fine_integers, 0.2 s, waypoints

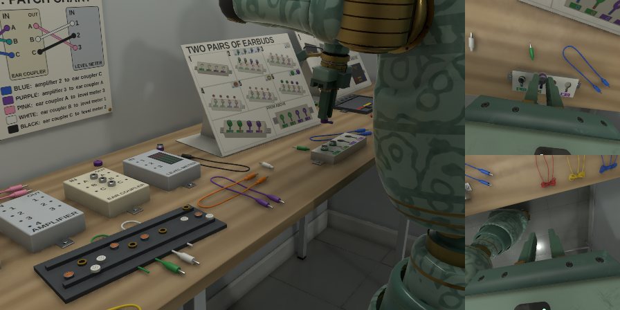R 308 -415 193, 1 1 -100, 26 -97 -1, 25. L 397 -20 99, 10 3 -99, 18 -98 -2, 16. Base. Camera -367 832 405, 76 -55 -35, -59 -81 0
30782,-41451,19322,-31040,-4083,-135,2460,39659,-2037,9931,-31004,-2726,-1630,1553,0,0,0

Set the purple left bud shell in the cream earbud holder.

30800,-41438,19325,-31027,-4082,-143,2460,38053,-6308,5269,-31013,-2715,-1438,1156,20,-24,-3
